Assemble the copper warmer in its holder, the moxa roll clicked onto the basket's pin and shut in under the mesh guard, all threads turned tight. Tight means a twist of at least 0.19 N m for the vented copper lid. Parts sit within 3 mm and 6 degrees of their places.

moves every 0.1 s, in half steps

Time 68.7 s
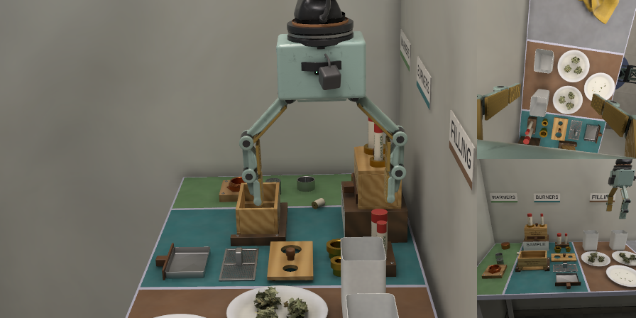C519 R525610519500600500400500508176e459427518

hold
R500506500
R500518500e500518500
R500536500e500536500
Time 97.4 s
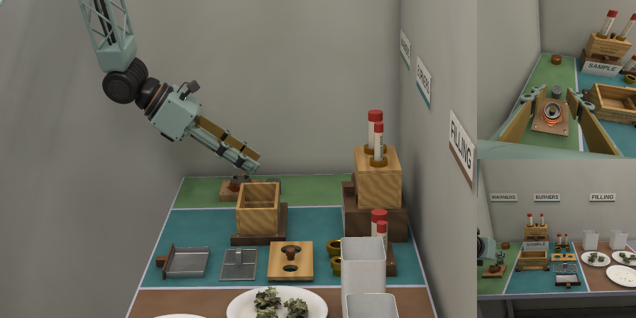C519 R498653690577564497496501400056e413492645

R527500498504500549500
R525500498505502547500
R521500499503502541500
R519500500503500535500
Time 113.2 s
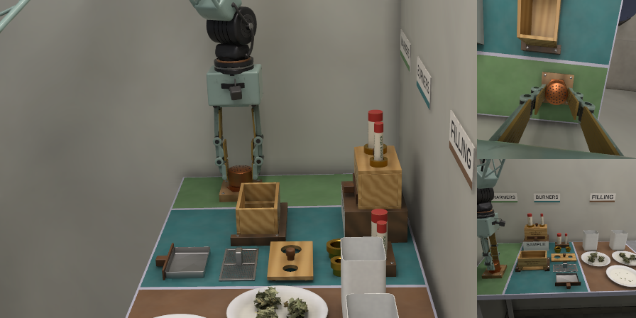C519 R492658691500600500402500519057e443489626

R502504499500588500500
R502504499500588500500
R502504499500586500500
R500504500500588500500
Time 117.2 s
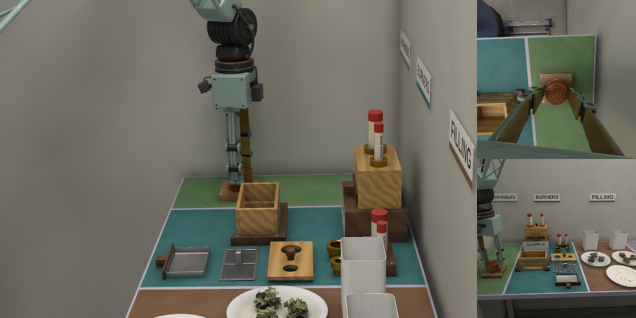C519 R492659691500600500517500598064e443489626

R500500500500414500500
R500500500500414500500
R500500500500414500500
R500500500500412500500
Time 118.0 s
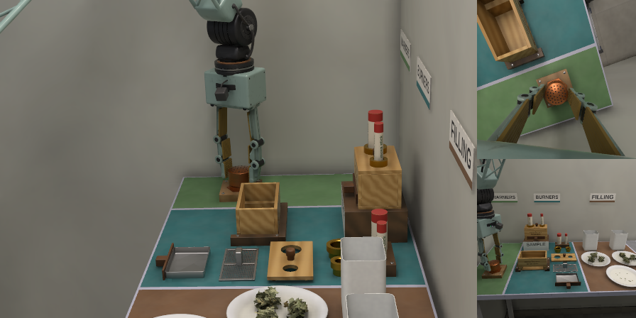C519 R492659691500600500412500547064e443489626

R500500500500414500500
R500500500500414500500
R500500500500414500500
R500500500500414500500
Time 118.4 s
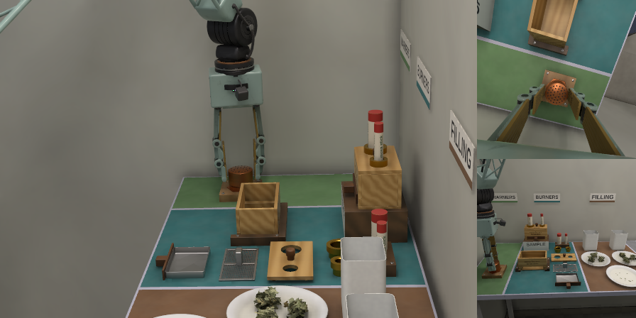C519 R492659691500600500401500487064e443489626

R500500500500414500500
R500500500500412500500
R500500500500412500500
R500500500500414500500
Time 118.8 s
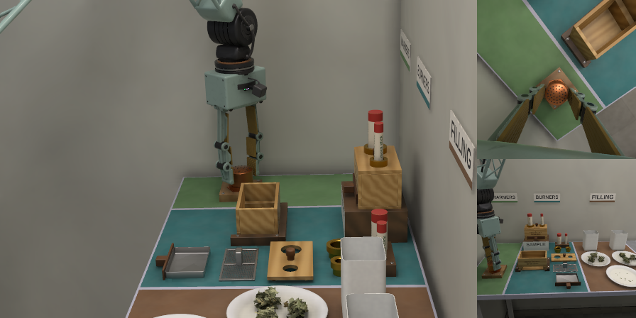C519 R492659691500600500427500431064e443489626

R500500500500414500500
R500500500500414500500
R500500500500414500500
R500500500500414500500
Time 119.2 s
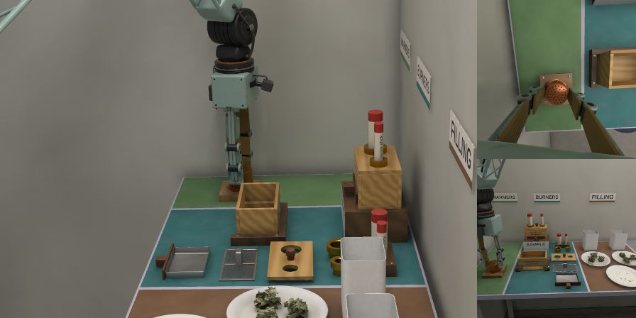C519 R492659691500600500481500402064e443489626

R500500500500412500500
R500500500500412500500
R500500500500414500500
R500500500500424500500
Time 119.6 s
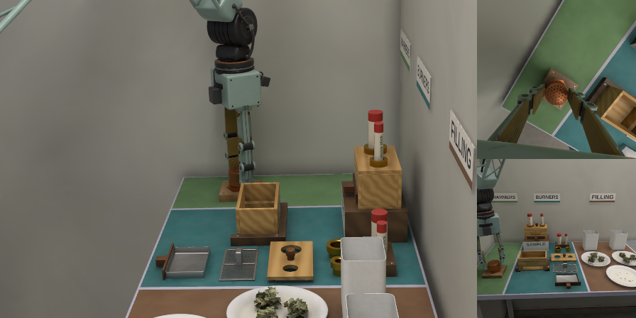C519 R492659691500600500542500409064e443489626

R500500500500438500500
R500500500500462500500
R500500500500484500500
hold
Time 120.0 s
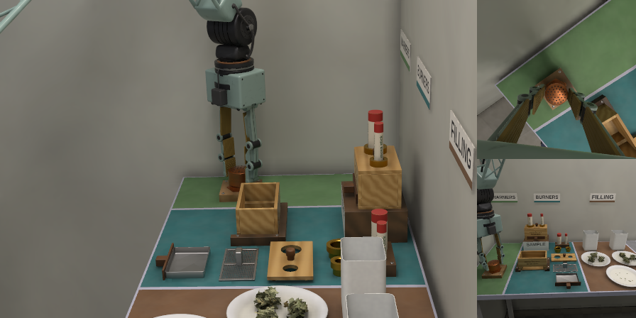C519 R492659691500600500568500427064e443489626

R500500500500502500484
hold
hold
hold
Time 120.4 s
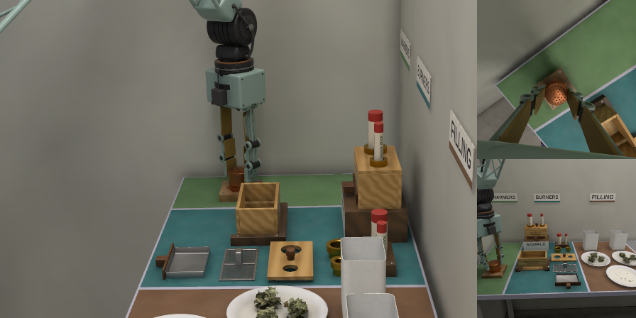C519 R492659691500600500567500426057e443489626

hold
hold
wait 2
R500500500500524500500
R500500500500550500500
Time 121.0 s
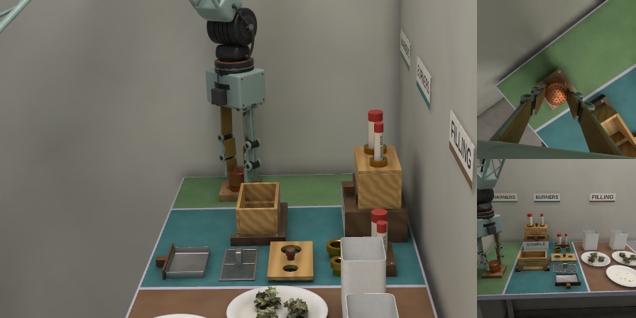C519 R492659691500600500563500423056e443489626

R500500500500570500500
R500500500500580500500
R500500500500586500500
R502500499500588500500
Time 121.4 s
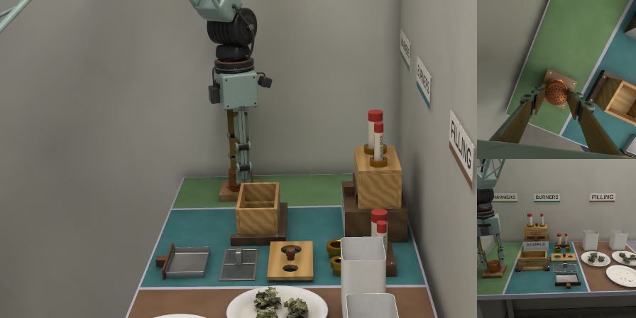C519 R492659691500600500513500401056e443489626

R502500499500586500500
R501500502500586500500
R501500502500586500500
R501500502500588500500
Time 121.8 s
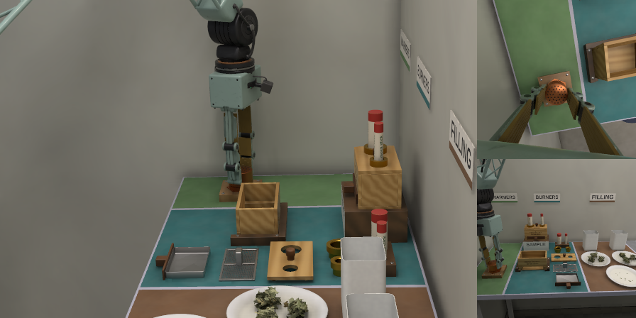C519 R492659691500600499453499412056e443490626

R500500500500588500500
R501500502499586498500
R501500502499586498500
R501500502500586500500
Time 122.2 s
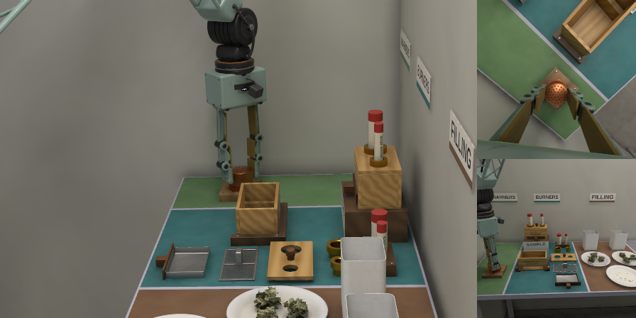C519 R492659691500600499410499456056e443490626

R500502500502588499500
R503502501502588499500
R501500502500586500500
R503500501500586500500
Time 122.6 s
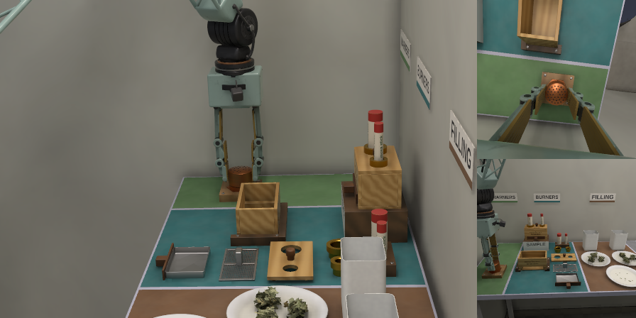C519 R492659691499600500402499517056e443490626

R501502502499586498500
R501502502501588497500
R501500502500588500500
R503500501500586500500
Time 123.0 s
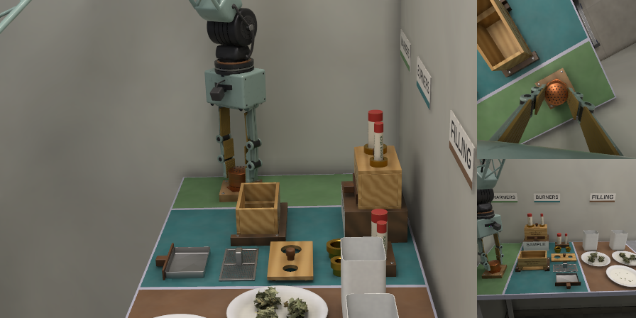C519 R492659691500600500430500572056e443489626

R503500501500586500500
R501502502500586500500
R500502500501588497500
R503502501499588498500
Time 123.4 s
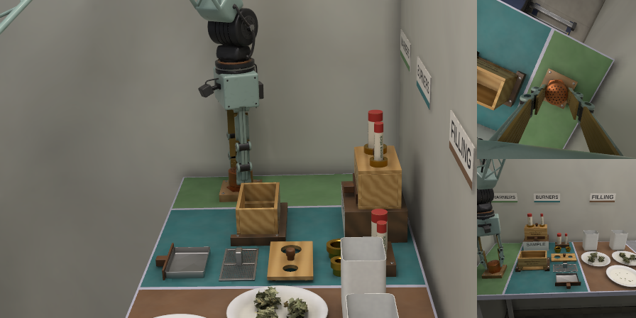C519 R492659691500600500485500599056e443489626

R503500501500586500500
R503500501500586500500
R500502500502586499500
R500502500501586497500
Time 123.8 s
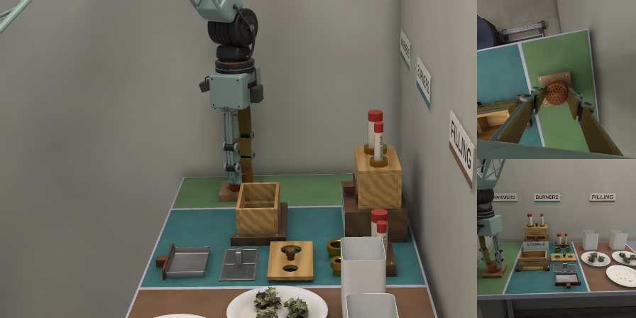C519 R492659691500600500546500589056e443489626

R503500501500588500500
R501500502498588501500
R502500499500588500500
R500502500501586497500
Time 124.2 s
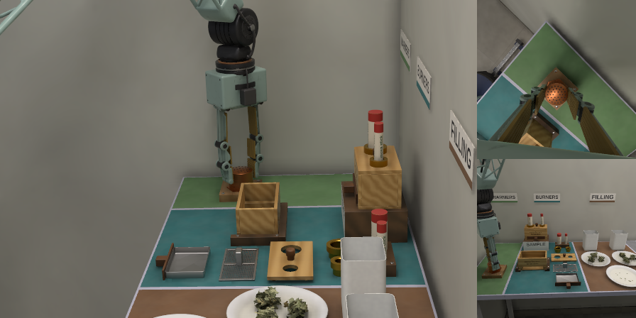C519 R492659691500600499589501545056e443490626

R500502500502586499500
R501500502500586500500
R502500499500586500500
R500500500500576500500
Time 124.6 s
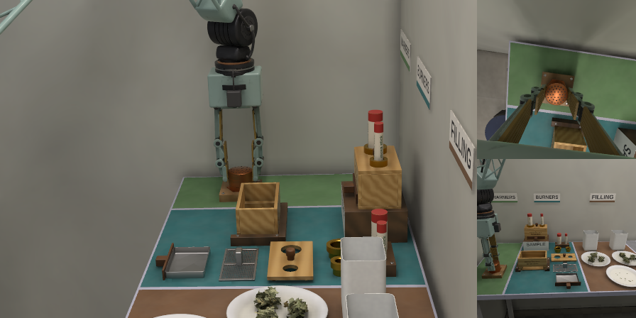C519 R492659691500600500599500485056e443490626

R502500499500564500510
R500500500500540500508
hold
R500500500500502500500
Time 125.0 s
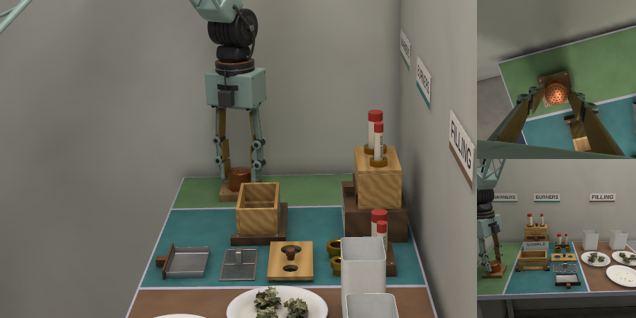C519 R492659691500600500589500455065e443489626

hold
hold
hold
R500500500500476500500
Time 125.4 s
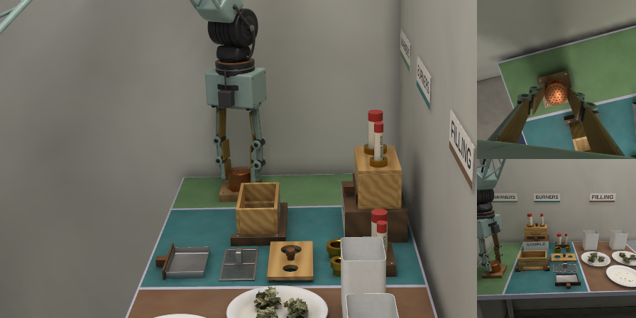C519 R492659691500600500589500455065e443490626

R500500500500450500500
R500500500500432500500
R500500500500424500500
R500500500500420500500
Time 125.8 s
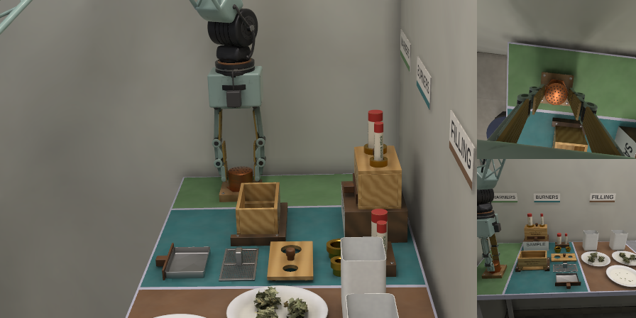C519 R492659691500600500600500497065e443490626

R500500500500420500500
R500500500500422500500
R500500500500422500500
R500500500500422500500
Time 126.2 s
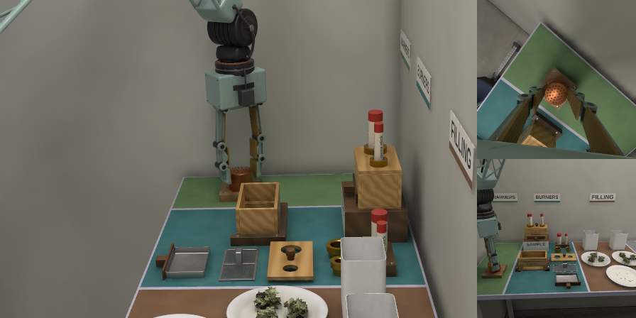C519 R492659691500600500586500551065e443490626

R500500500500422500500
R500500500500430500500
R500500500500442500500
R500500500500466500500
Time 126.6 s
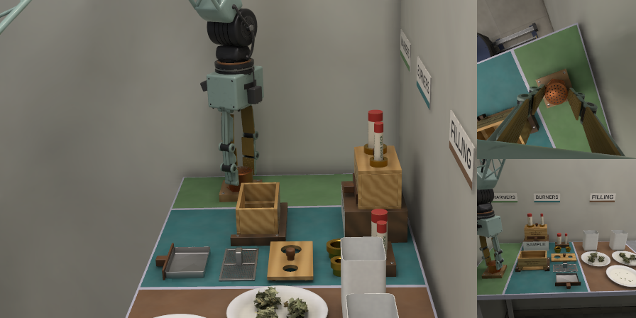C519 R492659691500600500550500586065e443489626

hold
hold
R500500500500502500484
hold
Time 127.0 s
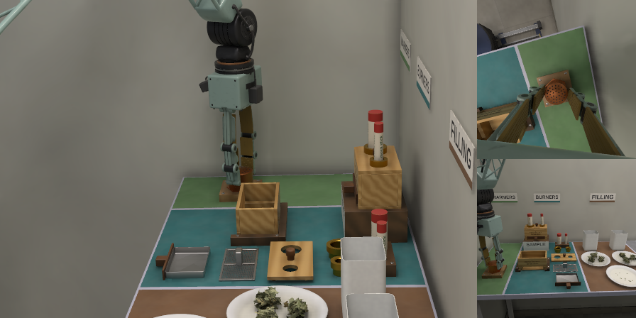C519 R492659691500600500546500589063e443489626

hold
hold
hold
hold
R501502502500524500500
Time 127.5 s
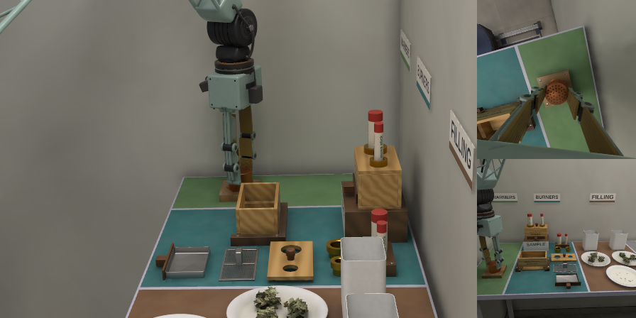C519 R492659691500600500546500589057e443489626

R501502502500548500500
R501502502500564500500
R501502502500568500500
R501502502502570499500
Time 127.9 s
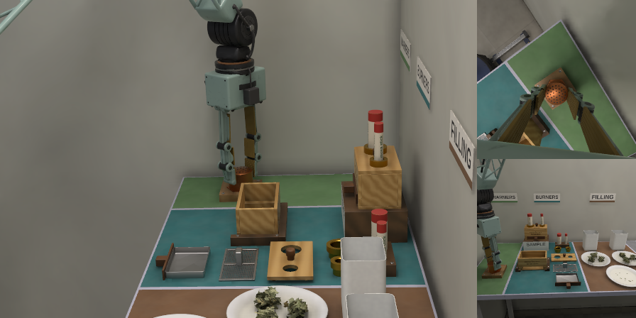C519 R492659691500600499577501564057e443490626

R501502502502570499500
R501502502502570499500
R501502502500568500500
R501502502500562500500
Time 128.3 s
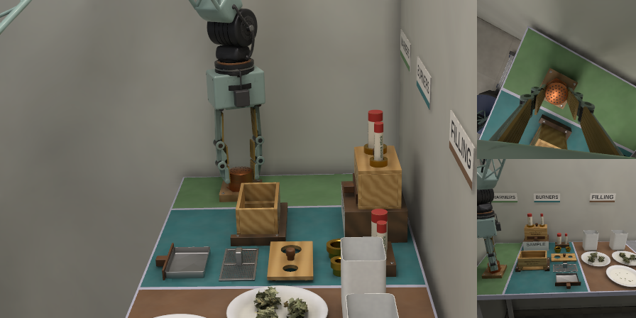C519 R492659691500600500598500521057e443490626

R501502502500554500500
R501502502500542500500
R503500501500530500500
R502500499502518499500
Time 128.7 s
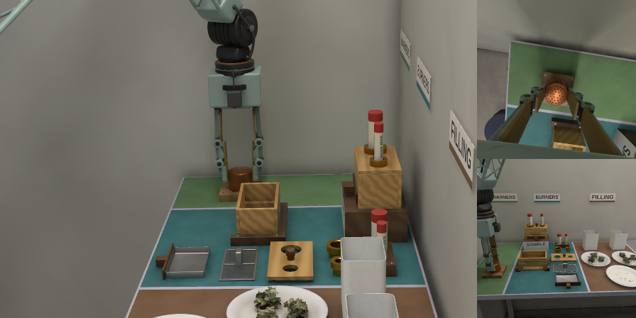C519 R492659691500600499600500492057e443490626

hold
hold
hold
R500500500498512501500
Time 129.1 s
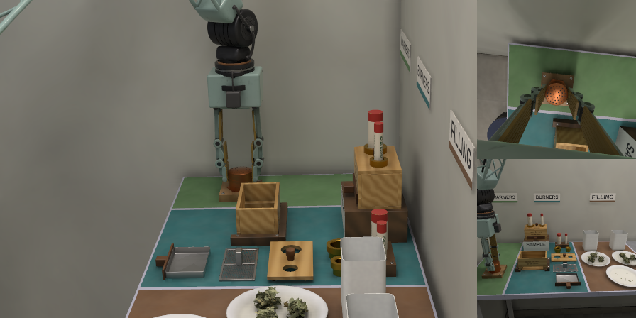C519 R492659691500600500599500489056e443489626

R502500499498524501500
R501500502499536498500
R503500501501544497500
R502500499500542500500
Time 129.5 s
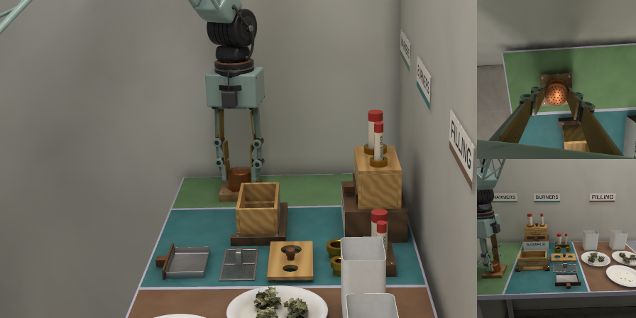C519 R492659691500600500595500469058e443489626

R502500499501532502500
R500500500500518500500
hold
hold
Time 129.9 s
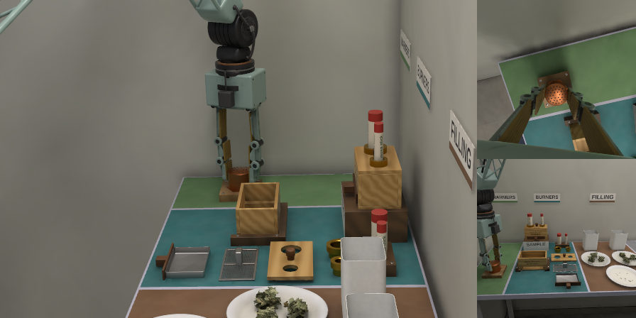C519 R492659691500600500590500456057e443490626

R502500499500502500511
hold
hold
R500500500
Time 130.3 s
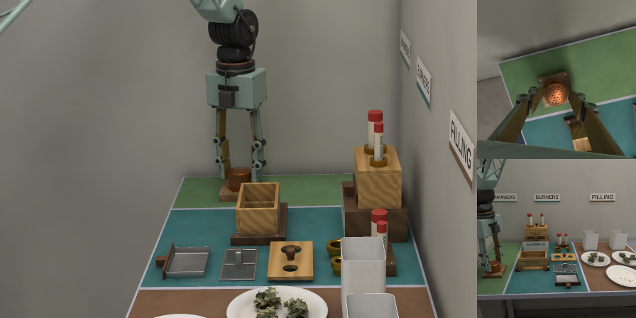C519 R492659691500600500589501455068e444490626

hold
hold
R500484500500500500517
R500466500
R500440500
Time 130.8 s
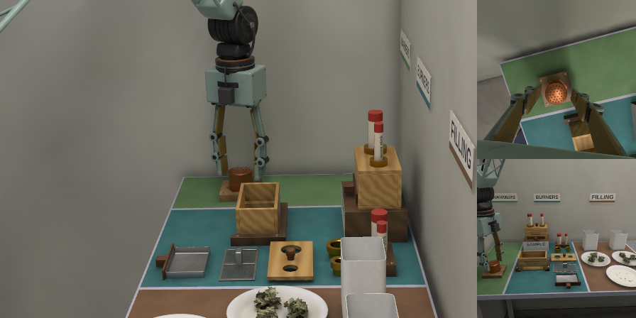C519 R492656691500600500589500455085e443488625

R500428500
R500428500
R500444500498500501500
R500470500
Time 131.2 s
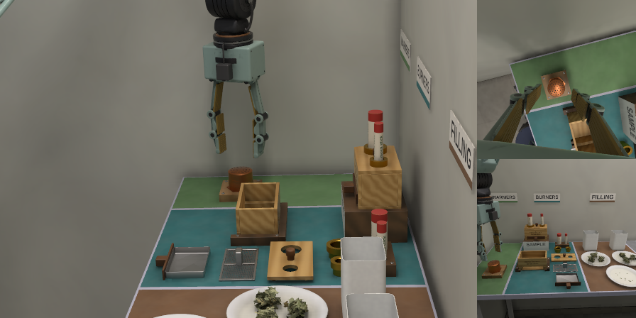C519 R492643691500600501589500455085e439480620

R500486500
R500494500
hold
hold
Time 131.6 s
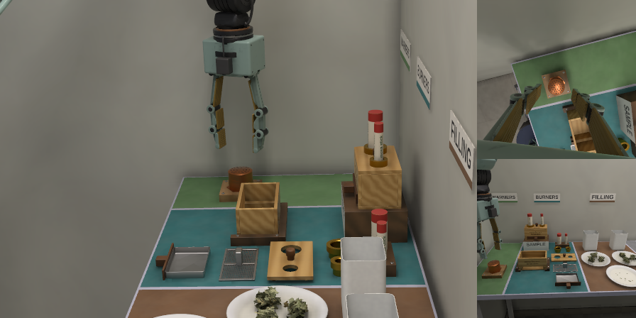C519 R492640691500600500589500455085e439479620

hold
hold
hold
hold
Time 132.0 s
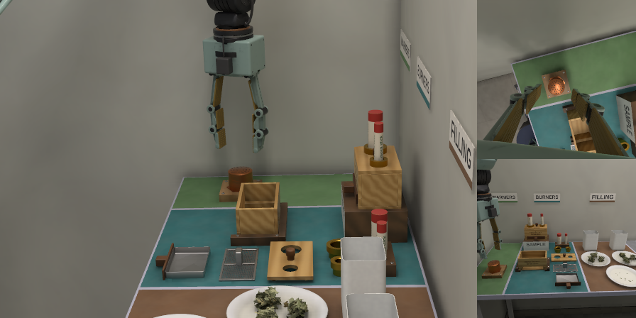C519 R492640691500600500589500455085e439479620

hold
hold
hold
hold
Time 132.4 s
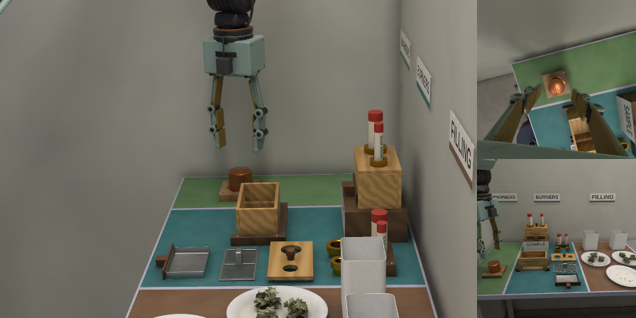C519 R492641691500600500589500455085e439479620

done
